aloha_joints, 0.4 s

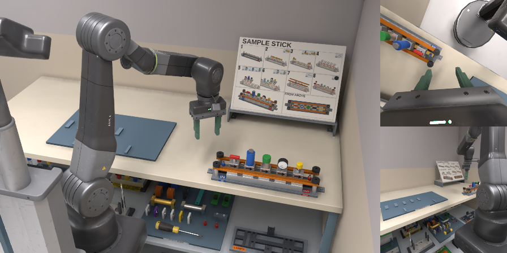R joints 29 23 89 0 68 117, 413 -266 175, 0 0 -100, -56 83 0, 60. Torso joints 466. Base. Camera -699 -518 933, 81 23 -54, 26 -96 -1
[0.499, 0.401, 1.558, 0.004, 1.183, 2.044, 0.54, 0.466, 0.000, 0.000, 0.000]

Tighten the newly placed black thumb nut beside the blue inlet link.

done
